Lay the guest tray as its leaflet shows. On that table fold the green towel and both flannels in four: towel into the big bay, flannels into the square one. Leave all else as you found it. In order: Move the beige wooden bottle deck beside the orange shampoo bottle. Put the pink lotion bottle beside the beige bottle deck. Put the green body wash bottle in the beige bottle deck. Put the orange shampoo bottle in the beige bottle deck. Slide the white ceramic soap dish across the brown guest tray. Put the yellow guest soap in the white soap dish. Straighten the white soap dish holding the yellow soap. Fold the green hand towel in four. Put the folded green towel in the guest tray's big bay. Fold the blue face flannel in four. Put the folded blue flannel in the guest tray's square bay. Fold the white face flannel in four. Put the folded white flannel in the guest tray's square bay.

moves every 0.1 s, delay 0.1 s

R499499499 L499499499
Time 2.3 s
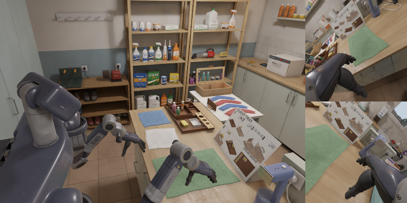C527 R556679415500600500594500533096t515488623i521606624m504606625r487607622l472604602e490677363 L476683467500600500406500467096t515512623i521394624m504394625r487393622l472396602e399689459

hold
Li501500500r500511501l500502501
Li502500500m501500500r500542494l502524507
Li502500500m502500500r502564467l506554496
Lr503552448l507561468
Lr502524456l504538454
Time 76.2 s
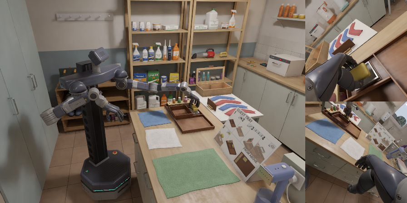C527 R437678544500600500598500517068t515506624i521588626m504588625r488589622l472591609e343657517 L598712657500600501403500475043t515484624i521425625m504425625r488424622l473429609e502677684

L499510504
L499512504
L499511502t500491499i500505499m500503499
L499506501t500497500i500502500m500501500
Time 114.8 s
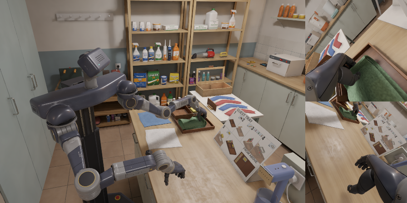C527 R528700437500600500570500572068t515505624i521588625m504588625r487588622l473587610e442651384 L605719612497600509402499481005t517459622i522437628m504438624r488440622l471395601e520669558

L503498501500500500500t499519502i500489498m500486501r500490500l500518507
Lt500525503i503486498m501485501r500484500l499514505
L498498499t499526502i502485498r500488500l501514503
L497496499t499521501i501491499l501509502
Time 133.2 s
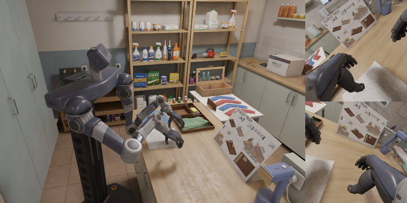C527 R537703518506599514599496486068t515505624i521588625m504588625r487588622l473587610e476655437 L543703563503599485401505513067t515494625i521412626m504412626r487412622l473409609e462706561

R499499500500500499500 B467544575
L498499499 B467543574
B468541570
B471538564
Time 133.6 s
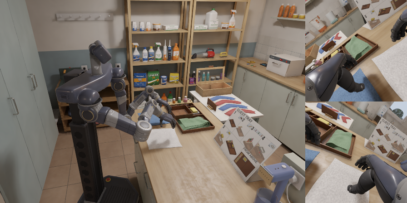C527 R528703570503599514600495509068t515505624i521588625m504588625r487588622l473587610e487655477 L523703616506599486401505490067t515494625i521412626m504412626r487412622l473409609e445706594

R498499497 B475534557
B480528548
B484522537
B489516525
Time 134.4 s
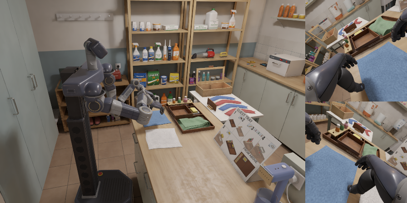C527 R509703612501599515596495528068t515505624i521588625m504588625r487588622l473587610e489655517 L496703656509599488405505471067t515494625i521412626m504412626r487412622l473409609e421706623

hold
hold
hold
hold
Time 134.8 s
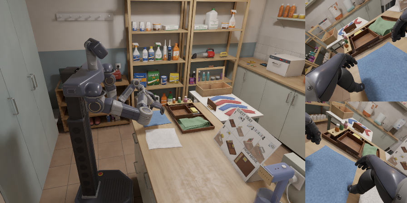C527 R510703612501599515596495528068t515505624i521588625m504588625r487588622l473587610e489655518 L496703656509599488405505471067t515494625i521412626m504412626r487412622l473409609e421706623

hold
hold
R500510498 L500510498
R500521497 L500521497
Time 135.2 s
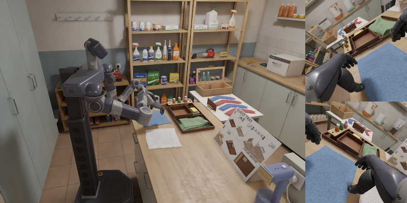C527 R510703612501599515596495528068t515505624i521588625m504588625r487588622l473587610e489655518 L497703656509599488405505470067t515494625i521412626m504412626r487412622l473409609e421706623

R500526495 L500525496
R500524495e496510497 L501523496
R500514497 L500513497
R500503498500501500500 L499504498
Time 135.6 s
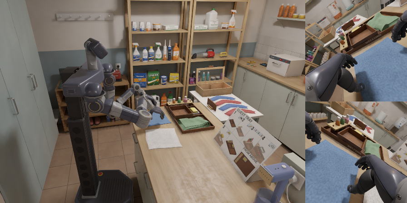C527 R510714611500599515596495528068t515505624i521588625m504588625r487588622l473587610e487660516 L497714655508599488405505471067t515494625i521412626m504412626r487412622l473409609e414706619

R499500499
hold
hold
hold
R500508499500499500500 L499508499
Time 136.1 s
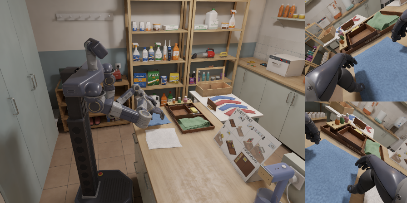C527 R510714611500599515596496528068t515505624i521588625m504588625r487588622l473587610e487660516 L497714654509599488405505471067t515494625i521412626m504412626r487412622l473409609e413706619

R500517498 L499517498
R499518498 L499518498
R499515499 L499515498
R499514499 L499514499
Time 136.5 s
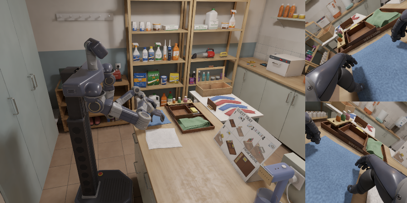C527 R510720610500599515596496528068t515505624i521588625m504588625r487588622l473587610e485663516 L497720654509599488405505471067t515494625i521412626m504412626r487412622l473409609e410706617

R499512499e499503501 L499513499
R499507499 L499507499
Lt501500500
Rt500506500i500495500m500495500r500495500l499498500 Lt501495500i500504500m500505500r500505500l500505500
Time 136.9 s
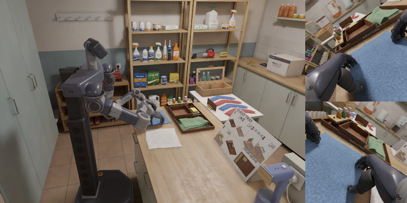C527 R510724610500599515596495528068t515506624i521588625m504589625r487588622l473587610e485665516 L497724654509599488405505471067t514494624i521412626m504412626r487412622l473409609e408706616

Rl499498500
Ri500495500r500495500l499500499 Li500504500m500505500r500505500l500505500
Ri500495500m500495500r500495500l499503498 Lt501494500i500505500m500505500r500505500l500505500
Rt499506500i500495500m500495500r500495500l499503498 Lm500505500r500505500l500506500
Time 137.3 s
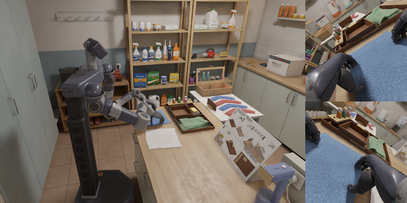C527 R510725610500599515596496529063t516507624i521584625m504585625r487584622l473582611e485665516 L497724654508599488405504471063t514493624i521416626m504415626r487416622l473415609e408706616

R500503500i500495500m500495500r500495500l499505498 Li500505500m500505500r500505500l500505500
Rt499506500i500495500m500495500r500495500l499508498 Lt501499501i500505500m500505500r500505500l500505500
Rt500506500i500495500m500495500r500495500 Li500505500m500505500r500505500l500506500
Ri500495500m500495500r500495500 Li500505500m500505500r500505500
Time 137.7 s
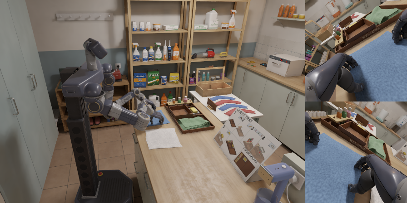C527 R510725610500599515596496529056t515509624i521578625m504581625r487578622l473585611e485665516 L497724654508599488405505471057t515493624i521422626m504420626r487422622l473421609e408706616

Rt500506500i500495500m500495500r500495500 Lt501499500i500506500m500506500r500505500l500505500
Rt500506500i500495500m500495500r500495500 Lt501500500i500506500m500506500r500506500l499505500
Ri500495500m500495500r500495500 Li500506500m500506500r500506500l499505500
Rt499501500i500495500m500495500r500495500 Li500506500m500506500r500506500l500505500
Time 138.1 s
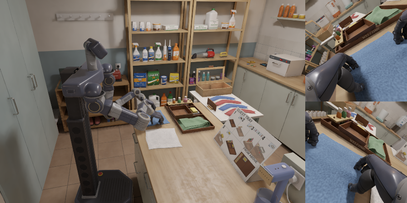C527 R510725610500599515596496528048t516511624i521571625m504577625r487572622l472590609e485665516 L497724654508599488405505471052t514494624i521429626m504426626r487429622l473428609e408706616

Ri500495500m500495500r500495500 Li500506500m500506500r500506500l500505500
Ri500495500m500495500r500495500 Li500506500m500506500r500506500l500505500
Ri500495500m500496500r500495500 Li500506500m500506500r500506500l500505500
Ri500495500m500496500r500495500 Li500506500m500506500r500506500l500505500
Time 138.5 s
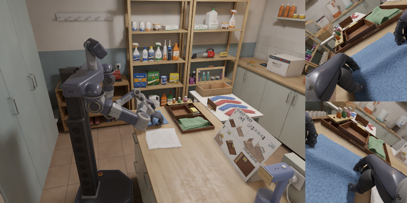C527 R511725610500599515596496528042t516511624i521565625m504571625r487566622l472590609e485665516 L497724654509599488405505471045t515495624i521436626m504433626r487436622l472434609e408706616

Ri500495500m500496500r500495500 Li500506500m500506500r500506500l500505500
Ri500495500m500496500r500494500 Li500506500m500506500r500506500l500505500
Ri500495500m500496501r500494500 Li500506500m500506500r500506500l500505500
Ri500494500m500496501r500494500 Li500507500m500506500r500506500l500505500
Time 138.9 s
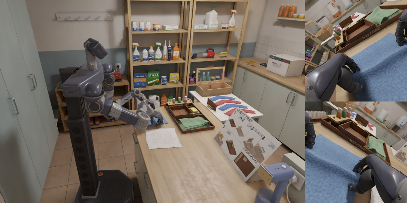C527 R511725610500599515596496528037t516511624i521559626m504566625r487560622l472590609e485665516 L497724654509599488405505471038t515494624i521443626m504440626r487444622l472441609e408706616

Ri500494500m500496501r500494500 Li500507499m500506500r500506499l500505500
Ri500494499m500495500r500494499 Li500506498m500506500r500506499l500505500
Ri500493499m500495500r500494499 Lm500505500l500505500
Rm500495500r500494500l501500500 Lm500505500l500504500
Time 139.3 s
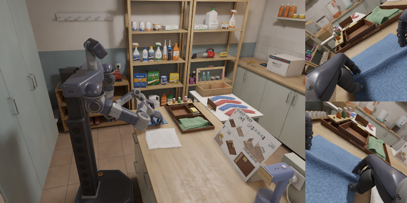C527 R511724610500599515596495528031t516511624i521553626m504560625r487554622l472590609e485665517 L497724654509599488405505471030t515494624i521451625m504447625r487451621l472447609e408706616

Ri500496499m500496500r500495500 Lm500505500
Rm500496500 Lt501474497i499505498m500503498
Rm500496500 Lt503457491i498514494m501507496
Rm500497501 Lt505446483i497520490m501510494
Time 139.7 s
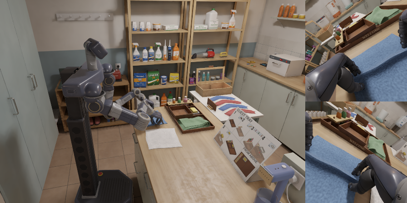C527 R511725610500599515596495528024t516511624i521547624m504554625r487547622l472590609e485665517 L497724654509599488405505471024t515492624i521454624m504453625r487453621l472451609e408706616

Rm499496501 Lt504460484m501511495
Rm499496500 Lt504461484i497517490
Rt499506500i500501500m500498500 Lt504461483
Rt501522498i499494498m501498499 Lt504460482r500499501
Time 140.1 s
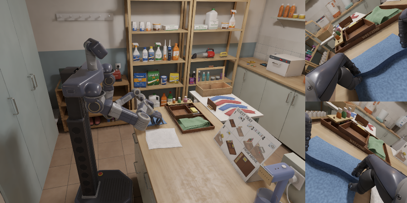C527 R511724610500599515596495528022t515511624i521547624m504549625r487547621l472590609e485665517 L497724654509599488405505471001t516473623i521457623m505457623r487454621l472451609e408706616

Rt502538491i499486493m501494496l500499500 Lt504460482
Rt504546483i498480489m501490494l500498501
Ri498481489m501489495
Rt504537484l500498501
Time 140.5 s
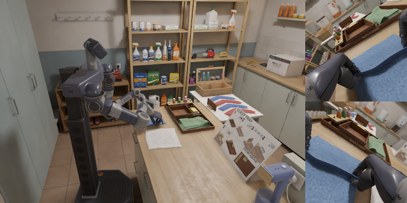C527 R510725610500599515596496529003t516527623i520544623m504546623r488546621l472589609e485665517 L497724654509599488405505471001t517472623i521456623m504456624r488454621l472451609e408706616

Rt504537484
R499500500t504539483i497481489l501499500 L499501500
R499495500t504539482l501501500 L499496500
R499491500t504539482 L499492500
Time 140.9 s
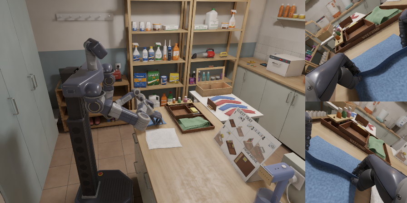C527 R510725610500599515596496528002t516528623i521545624m503544623r488546621l472587610e485665516 L497724654509599488404505471001t517472623i521456623m504456624r488454621l472451609e408706616

R500488499t504539482 L499489500
R499490499 L499490500
R498495499m502491495l500499500
L499498499
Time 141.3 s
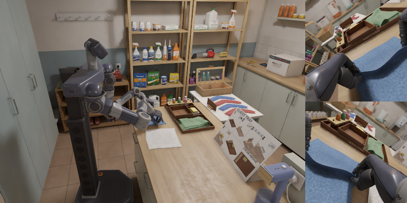C527 R511721610500599515596496528002t516529623i521546624m503545624r487547621l472588609e485663516 L497721654509599488405505471000t517471624i521456624m504456624r487453622l472451609e409706617

hold
Rl500499500
R495491497500500501500 L495491498500500502500
R488477494499499504500l500499500e505488495 L487477497499500504500
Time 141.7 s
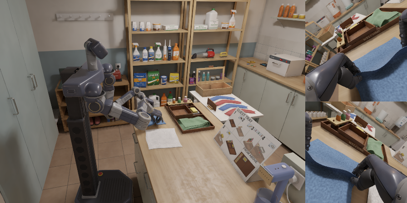C527 R510721610500599515596496528002t516529623i521546624m504545624r487547621l472587610e485663516 L497720654509599488405505471000t517471624i521456624m504456624r487453622l472451609e410706617

R483467492498499506500l500499500e507483495 L481467496499500506500
R481464491498499506500e506484496 L479464495498501507500
R482467492498499507500l500499500e505486497 L481466496498501507500
R487471493497499508500e505486499 L485470498498501507500
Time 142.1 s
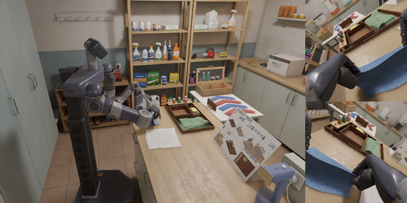C527 R504708608493599513595503530002t516529624i521546624m504545624r487547621l472585610e488658514 L490708652501599486404497471000t517471624i521456624m504456624r487453622l472451609e416706620

R498485496497499508500 L495485501497501508500
R513507502497499507500l500499500 L511507506497501508500
R524523505497499507500 L522522509498501508500
R527528506498499507500 L525527509498501508500t503461481
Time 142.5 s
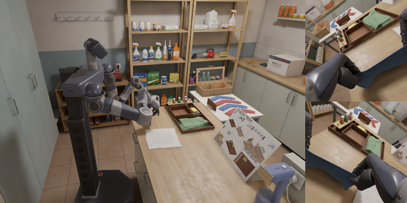C527 R502702607481598509594515531001t516529624i521545624m504545624r487547621l472584610e489654515 L489702652490598482405485473000t517471624i521456624m504456624r487453622l472451609e427705626

R527528505498499507500l500499500 L525527509498501507500
R527527505498499507500 L524527509499501507500
R526527505498499506500e497503520 L524527509499501507500
R527528504498499506500e496502523 L525527509499501506500
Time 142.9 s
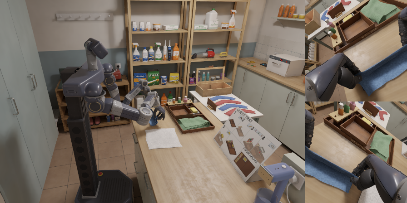C527 R513714611470595505591527532001t516529624i521545624m504545624r487547621l472583610e487658521 L500714656478595479407473476000t517471624i521456624m504457623r487453622l472451609e433703629

R522522503498500504500t503536484i497483491m501494496r500502500l500499500e496501522 L519521507499501505500t503464484i498515491m501505496r500498500l500499500
R510511499499500502500t501522493i499498498m500505499r500509501l500494500 L508510504t500478493i499499499m500494500r500491501l497492501
R503503497t499504499i500514501m499516501r499516501l500489500 Lt498496500i500485502m500481502r499484501l499484501
Rt498497501i500520501m499519502r500519501 Lt498504501i500481501m500482502r500481501l500483500
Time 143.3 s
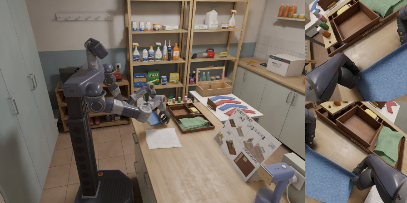C527 R521722613463593503588535532002t517530624i521547625m506547624r487550622l472581610e486658529 L508723658470593477409465478001t517469623i521452624m503455623r487450622l472449609e439701631

Rt498494502i500519500m499518501r500512499l500493499 Lt497508502i500483500m501482501r500488499
Rt498493502i500512500m499510500 Lt498508501m500491500l501494499
Rt500497500i500503500m499503499 Lt499503500i500497500m500496500
Rm500499500
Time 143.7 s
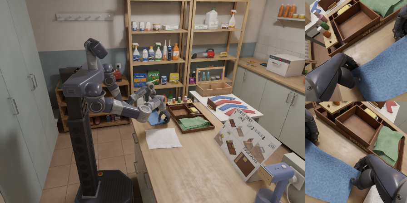C527 R521723612463593503588534532027t515527625i521568625m504568625r487567621l472570609e486658529 L507723658471593478409466477026t515473625i521432625m504433625r487433622l472432609e439701631

R501499500t500500499i500498500 L504497500i500502500m500501500
R505497501 L514493503t501500500
R508496502t500501500 L517482503502499496500t501507500i500493500m500493500r500492500l500492500
R510496502 L510467500504498489500
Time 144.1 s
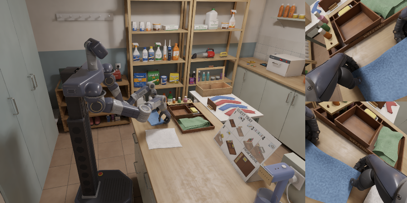C527 R523722613463593503588534532026t515526624i521567625m504567625r487567621l472570609e486658530 L510721659471593477409466477026t515474624i521433625m504433625r487433621l472431609e441700633

R509493501500500498500t500498500i500501500m500502500r500502500l500502500 L503465496503503487500t500507500i500493500m500492500r500492500l500492500
R506488501501501497500 L498479492501511491500t500507500i500494500m500493500r500493500l500494500
R504484501502501495500t500495500i500505500m500505500r500505500l500504500 L496492491501516495500t500507500i500494500m500494500r500494500l500494500
R502480500502501493500i500504500 L496497489500518497500t500508500i500492500m500493500r500492500l501495500
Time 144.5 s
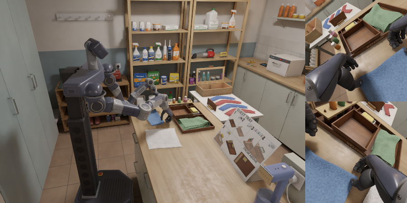C527 R527719614465594503589532532028t515525624i521568625m504568625r487568621l472571609e486656533 L514710658484597482403481482042t515482624i521424625m504424625r487423621l472421609e442699633

R500479497502501493500t500494500i500506500m500505500r500506500l500506500 L495498488500518497500r500495500l500495500
R498481492502500493500 L495498488500518497500t500508500i500492500m500492500r500492500l500492500
R495486487502499494500t500495500i500504500m500504500r500505500l501505500e505496479 L494498487500518497500
R492491482502499496500i500503500 L494498486500518496500t500509500i500491500m500491500r500491500l501494499
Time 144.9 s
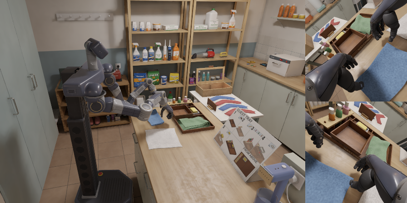C527 R528711613475597507592522532039t515520624i521574625m504574625r487575621l472577609e488654527 L512709654485598487401486509059t515490624i521416626m504416625r487415621l472413609e441700633

R491495479501498497500t500497500i500503500m500504500r500503500l500503500 L495499487500518496500t500505500i500495500m500495500r500495500l500497499
R491497478501497497500 L495499487500518497500t500509500i500491500m500491500r500492500l500493497
R491498478501498498500t500497500i500503500m500503500r500503500l500503500 L495498488500518497500t500506500i500495500m500494500
R490498478501498498500 L494498488500518497500t500510500i500491500m500491500r501491500l500492497
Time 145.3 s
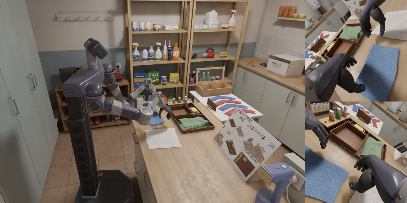C527 R525708605481598508592515535047t515516624i521577625m504578625r487578621l472580609e489654515 L510709649487599492407491537077t515499624i521407626m504407625r487407622l473408608e440700633

R490497478501497497500t500496500i500504500m500503500r500503500l500503500 L494499487500518496500t500506500i500495500l499494497
R491497478501498497500e496501474 L495499487500518496500t500508499i500492499m500491500r500493500l499492496
R491498478501498497500t500496500i500503500m500503500r500503500l500503500 L495499488501518497500t500505498i500495498m500493499r500493499l499493496
R491497478501498497500 L495500489501518497500t500509496i500492496m500491497r500491497l500493496
